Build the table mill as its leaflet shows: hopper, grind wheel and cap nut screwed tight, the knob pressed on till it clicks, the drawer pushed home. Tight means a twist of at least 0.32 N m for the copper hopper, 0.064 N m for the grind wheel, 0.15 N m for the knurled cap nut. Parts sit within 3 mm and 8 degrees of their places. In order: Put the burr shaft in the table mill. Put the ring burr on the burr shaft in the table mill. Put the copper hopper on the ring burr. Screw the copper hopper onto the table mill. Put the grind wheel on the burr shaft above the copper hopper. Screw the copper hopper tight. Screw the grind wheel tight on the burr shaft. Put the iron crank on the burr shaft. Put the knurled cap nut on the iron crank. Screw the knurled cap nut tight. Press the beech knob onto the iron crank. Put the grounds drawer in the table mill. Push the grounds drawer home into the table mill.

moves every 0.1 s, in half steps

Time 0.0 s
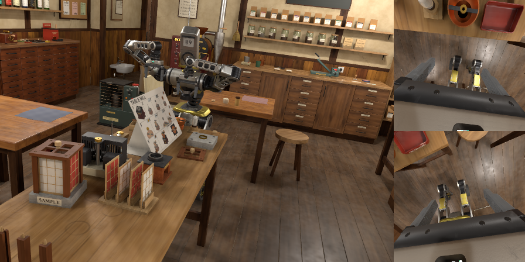C519 R443608801500600500408500538110e392565851 L501621760500600500408500538110e572578765

hold
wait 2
R500502500e498494498 L500502500e502494498
Re496488498 Le502490498
Re494484498 Le502488496
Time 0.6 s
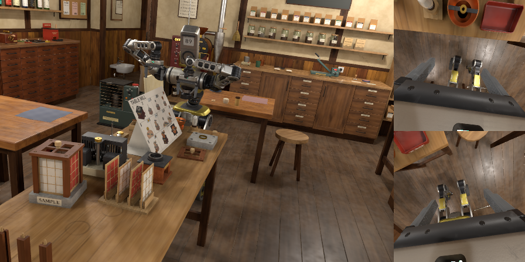C519 R443608801500600500408500538110e392563851 L501621760500600500408500538110e572577764

Re494484498 Le502486496
Re494482496 Le504482496
Re494480496 Le504482496
Re494476496 Le502480494
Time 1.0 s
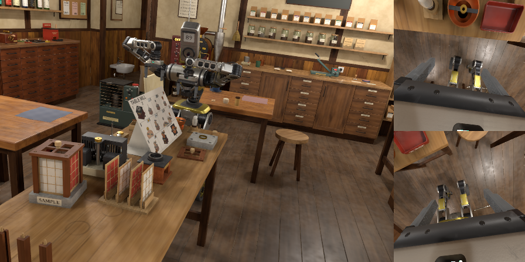C519 R443608801500600500408500538110e390559850 L501621760500600500408500538110e573574763

Re494474496 Le502478494
Re494472494 Le502476494
Re494472494 Le502474494
Re493472492 Le502474494
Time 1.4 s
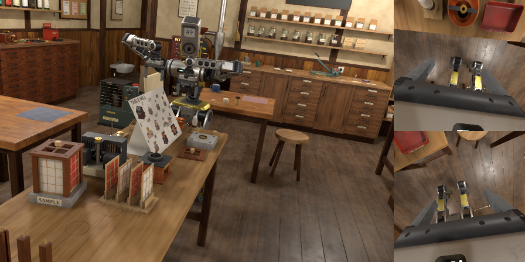C519 R443608801500600500408500538110e389554849 L501621760500600500408500538110e573569762

Re493472492 Le502476494
Re493472492 Le500476494
Re495472492 Le500476494
Re495472492 Le500476494
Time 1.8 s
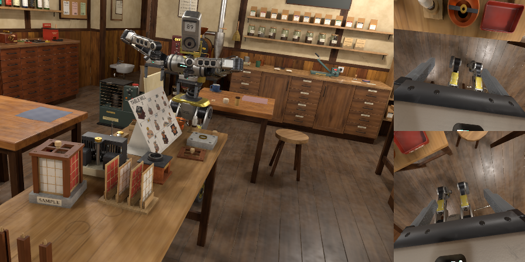C519 R443608801500600500408500538110e388547847 L501621760500600500408500538110e573563761

Re495472490 Le500476494
Re495472490 Le498474494
Re495472490 Le498474494
Re497472488 Le498476494
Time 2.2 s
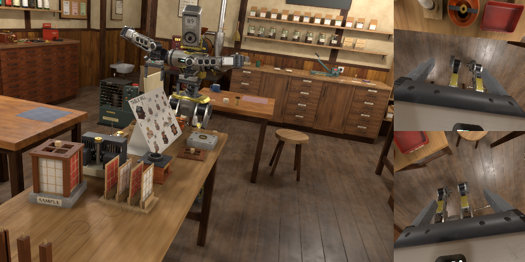C519 R443608801500600500408500538110e387541845 L501621760500600500408500538110e573558760

Re497472488 Le498476494
Re499476490 Le498480496
R500498500e499482492 L500498500e498484498
Re500488494 Le498488498
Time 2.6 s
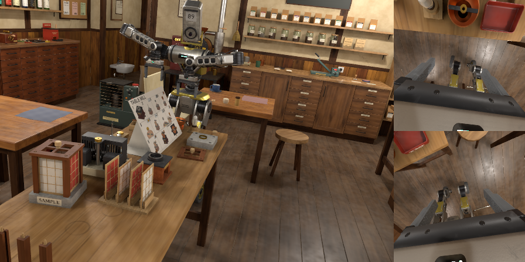C519 R443608801500600500408500538110e386536843 L501621760500600500408500538110e572554759

Re500490496 Le498490498
hold
Re500494498 Le500494500
hold
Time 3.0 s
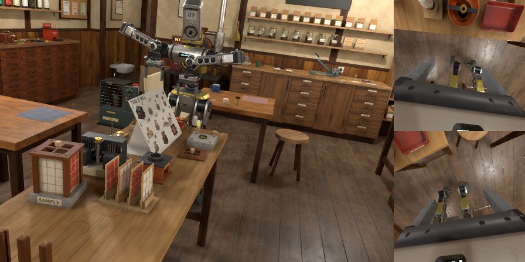C519 R443608801500600500408500538110e386535842 L501621760500600500408500538110e572552758

hold
hold
hold
B500500499
B500500493
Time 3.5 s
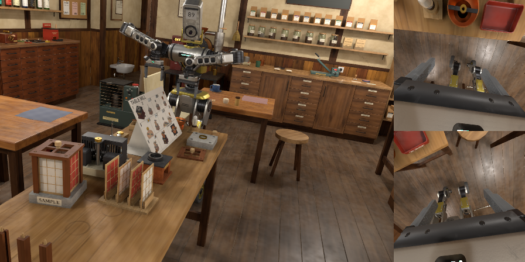C519 R443608802500600500408500539110e386535842 L501621760500600500408500538110e572552758

B500500483
B500500472
L498498500 B500500462
B500500452
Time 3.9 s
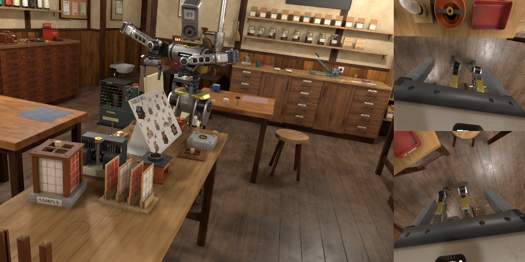C519 R438608807500600500412500547110e385535851 L492621761500600500412500547110e564552754

R498500502 L498500500 B500500443
B500500436
B500500430
B500500426
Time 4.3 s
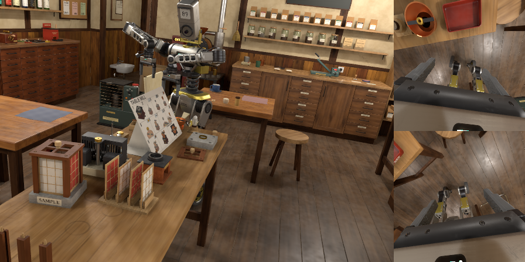C519 R428608822500600500423500563110e385535874 L472621765500600500422500563110e543552744

B500500422
B500500420
B500500419
B500500421
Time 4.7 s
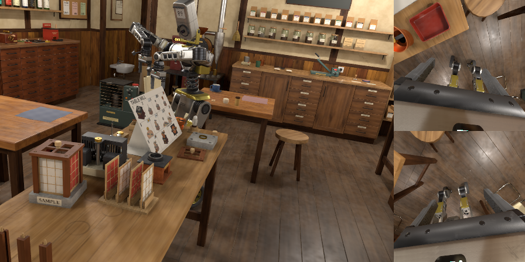C519 R422608838500600500437500578110e392535901 L453621774500600500437500578110e514552738

B500500424
B500500428
B500500433
B500500439
